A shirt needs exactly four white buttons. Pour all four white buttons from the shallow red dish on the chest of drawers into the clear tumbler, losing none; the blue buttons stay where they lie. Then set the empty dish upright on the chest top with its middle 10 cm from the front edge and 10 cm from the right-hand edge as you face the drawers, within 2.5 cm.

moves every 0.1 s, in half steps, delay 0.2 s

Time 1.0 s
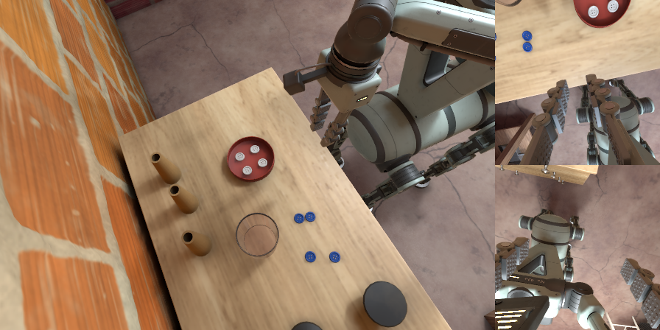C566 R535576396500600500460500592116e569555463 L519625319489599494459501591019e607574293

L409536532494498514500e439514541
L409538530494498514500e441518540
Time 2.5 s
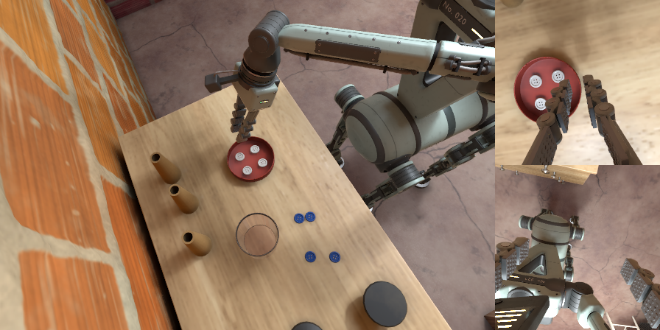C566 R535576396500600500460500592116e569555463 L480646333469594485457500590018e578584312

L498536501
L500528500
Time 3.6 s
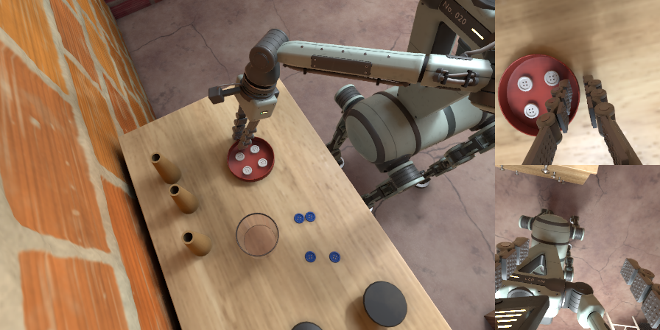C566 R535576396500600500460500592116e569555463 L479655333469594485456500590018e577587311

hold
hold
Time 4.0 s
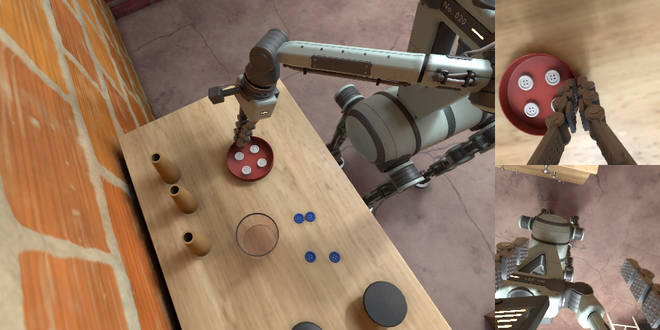C566 R535576396500600500460500592116e569555463 L479655333469594485456500590003e577587311

L500492500
L500482500
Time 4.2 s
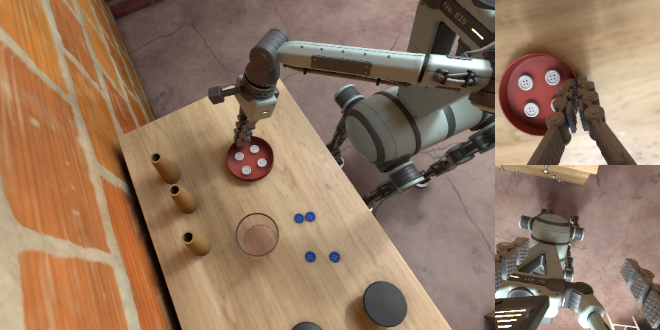C566 R535576396500600500460500592116e569555463 L479655333469594485456500590002e577587311

L500470500
L500460500
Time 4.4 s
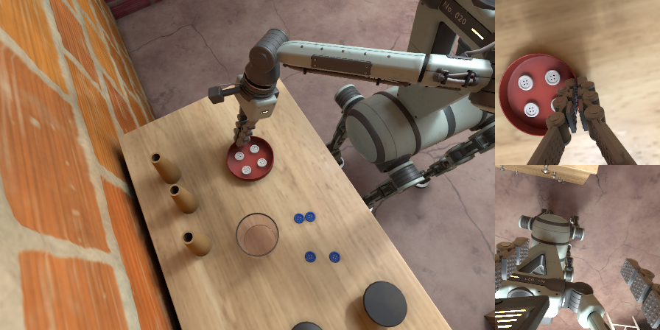C566 R535576396500600500460500592116e569555463 L479655333469594485457500590002e577587311

L501462502
L500472500
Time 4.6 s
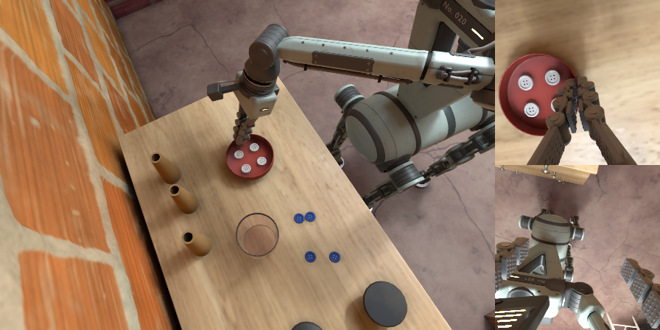C566 R535576396500600500460500592116e569555463 L479652333469594485456500590002e577586311

L500486500
hold
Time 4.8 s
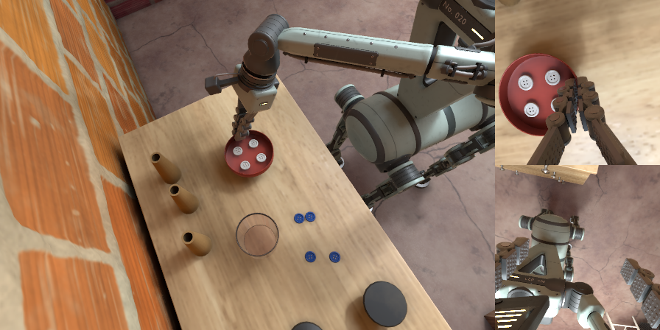C566 R535576396500600500460500592116e569555463 L479648333469594485456500590002e578585311

hold
L499490498500498500500
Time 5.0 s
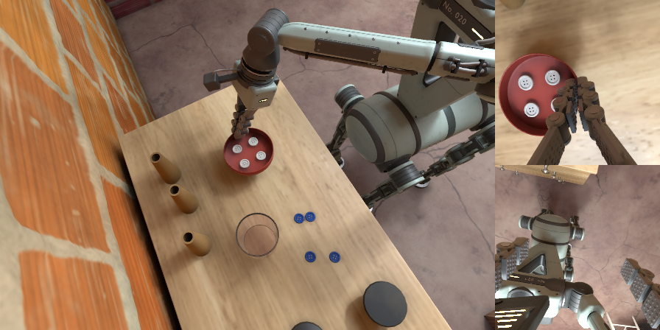C566 R535576396500600500460500592116e569555463 L479645333469594485457500590002e578585312

L498478494500494500500e501490512
L494462485500486500500
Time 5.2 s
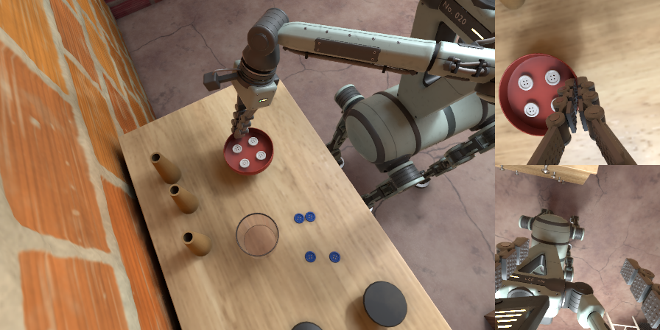C566 R535576396500600500460500592116e569555463 L479645333469594485457500590002e578585312

L491452476502478499500
L491444467506472500500
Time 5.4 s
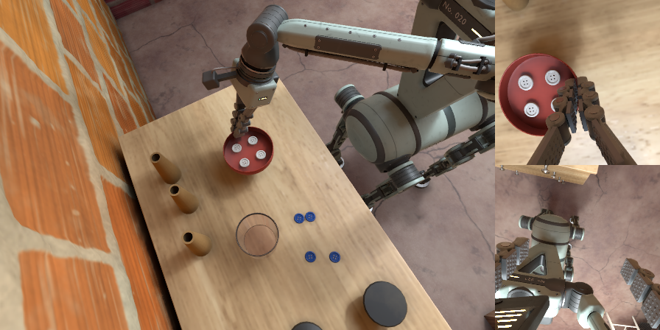C566 R535576396500600500460500592116e569555463 L479643332469594485455499589002e578584313

L491442461513470501500
L492446459520472503500
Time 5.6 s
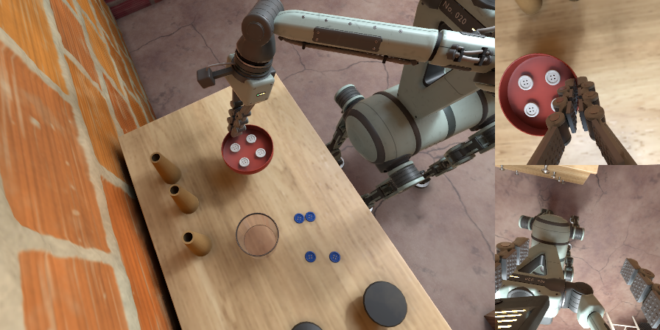C566 R535576396500600500460500592116e569555463 L478638330471594483447499585002e577583315

L494452456522474504500
L495458456525476507500
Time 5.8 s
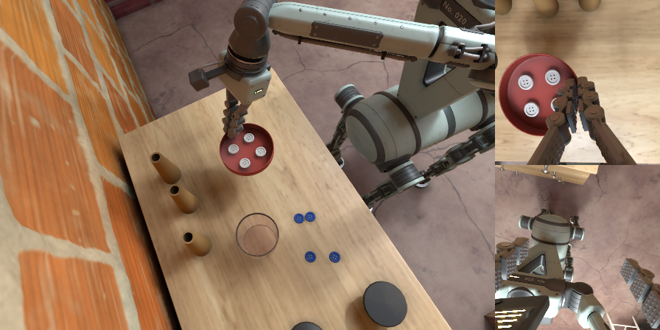C566 R535576396500600500460500592116e569555463 L477631325473595485438495578002e576584316

L496462457526480509500
L498466457526480509500
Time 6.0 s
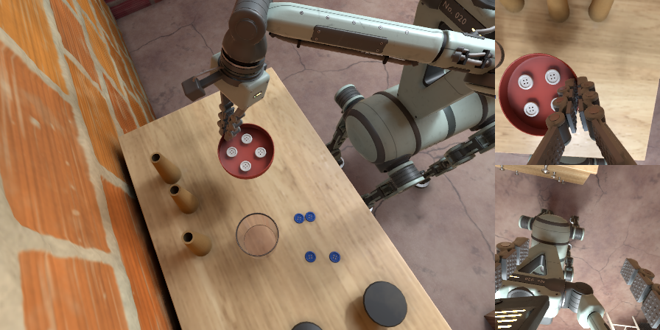C566 R535576396500600500460500592116e569555463 L477627322473596489432489573002e575585316

L499470459528482511500
L500474456529482513500
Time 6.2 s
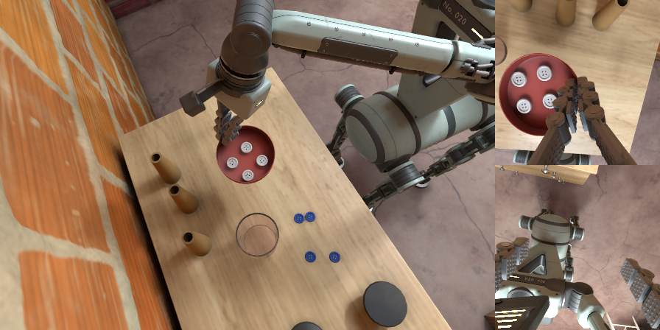C566 R535576396500600500460500592116e569555463 L476621316470595498425478563002e576586313

L499474454527484513500
L499476454527484513500
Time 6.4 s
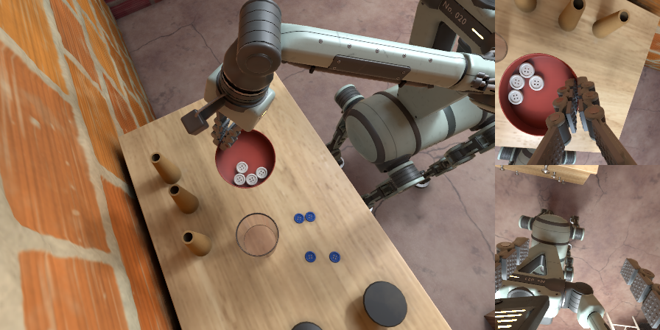C566 R535576396500600500460500592116e569555463 L476618311466594506422469554002e577587309

L501478454527486515500
L503482453528488517500
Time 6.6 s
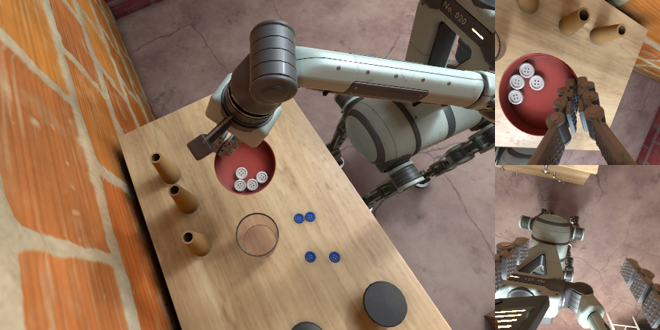C566 R535576396500600500460500592116e569555463 L476616307462592512421462547002e579588305

L503484451528488519500e537510448
L499488454528490519500
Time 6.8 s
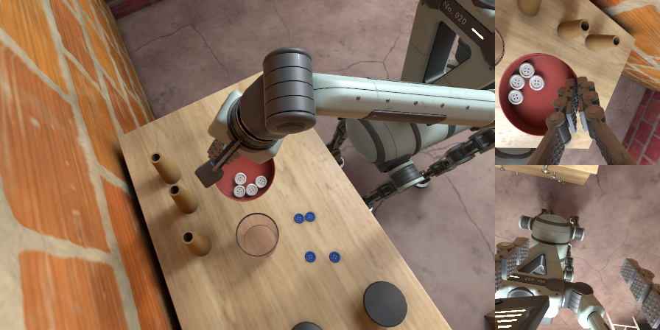C566 R535576396500600499460500592116e569555463 L476613302457588519420453538002e582589299

L499490454528492519500
L501494452528494519500
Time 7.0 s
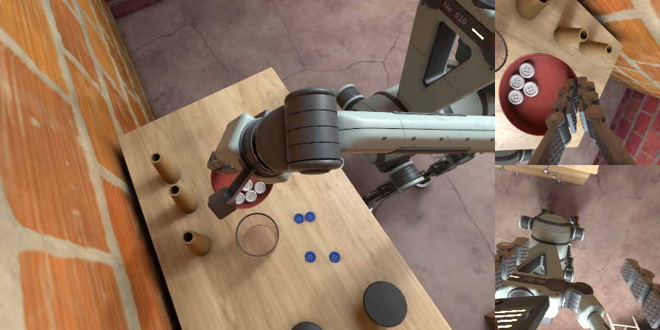C566 R535576396500600500460500592116e569555463 L476611295448581527423442526002e586591294

L501496452529496521500
L504502457529498521500
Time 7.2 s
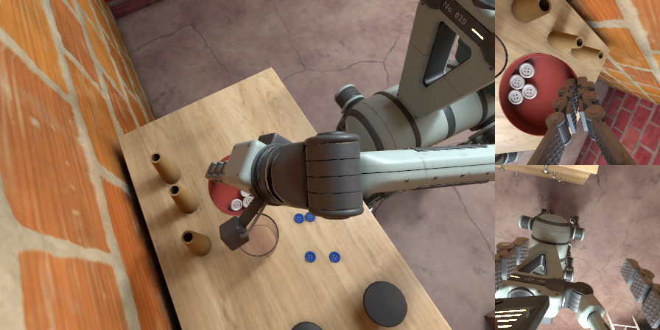C566 R535576396500600499460500592116e569556463 L476610290441573534427434517002e590594288

L508504462526498519500
L511504468526500519500
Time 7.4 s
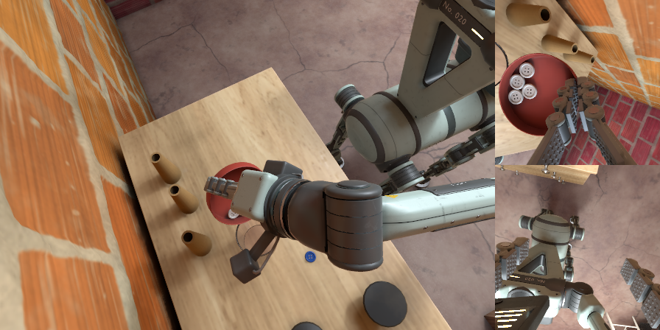C566 R535576396500600500460500592116e569556463 L476609285435564541432427508002e593598283

L514504475526500519500
L513504482521500517500
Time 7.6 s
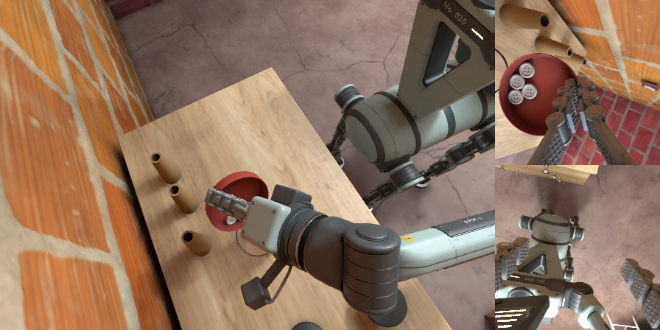C566 R535576396500600500460500592116e569556463 L477610281430554547438421499002e596603278

L513504486516500512500
L508504491512500507500
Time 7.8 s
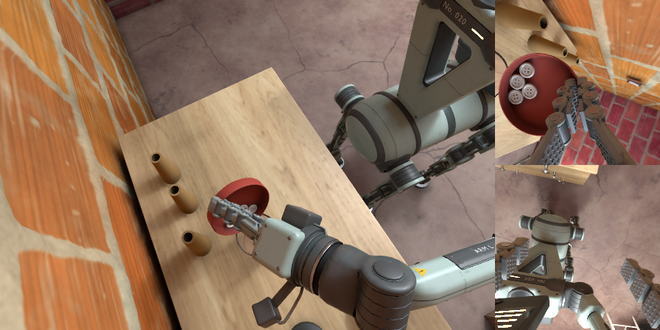C566 R535576396500600499460500592116e569556463 L478610278427546551443418493002e600608273

L505502494507500504500
L501502498
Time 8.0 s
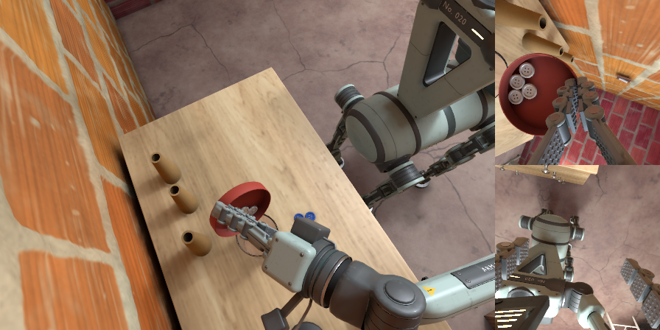C566 R535576396500600500460500592116e569556463 L480610276424537554448416485002e603611270

L501500498501500502500
hold
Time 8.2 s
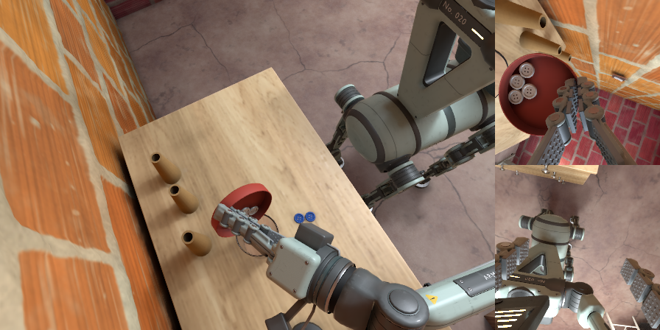C566 R535576396500600500460500592116e569556463 L480611275424534555450415483002e604613269

hold
L501502498505500503500
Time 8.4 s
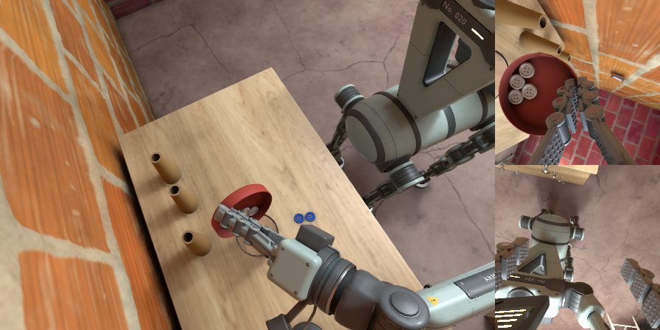C566 R535576396500600500460500592116e569555463 L480611275424533556450415483002e604613269

L507504494510500505500
L511506488513502511500
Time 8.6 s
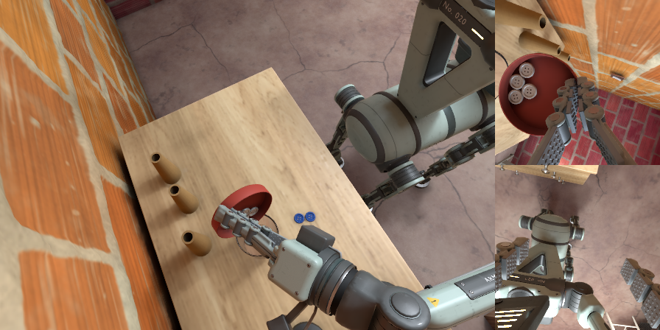C566 R535576396500600500460500592116e569555463 L480611275424533556451415482002e604613269

L515508485518502513500
L514510483521500515500e524532483
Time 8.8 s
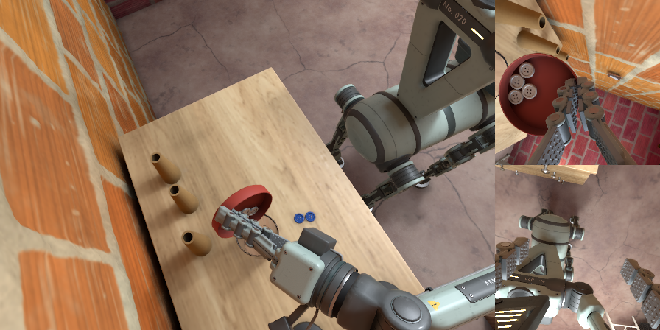C566 R535576396500600500460500592116e569556463 L481611274423529557452415479002e606615268

L514508483521500515500e523534485
L514508483518500513500e519536488
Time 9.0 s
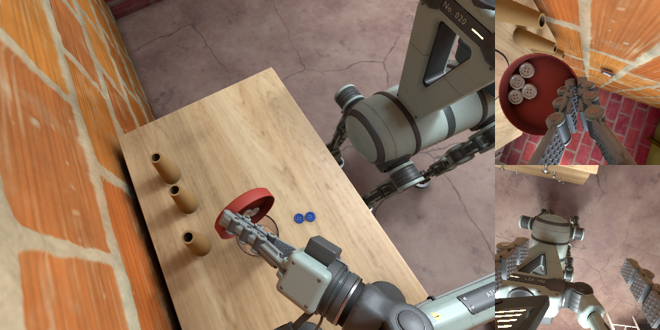C566 R535576396500600500460500592116e569556463 L483612273422521559457414474002e608619266

L514510483518500513500
L514508483521500515500
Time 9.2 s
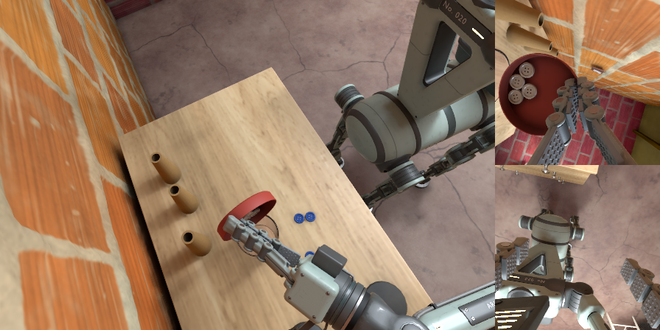C566 R535576396500600500460500592116e569555463 L484613271421512560462414467002e610623264

L512508484521500515500
L511510482519500515500
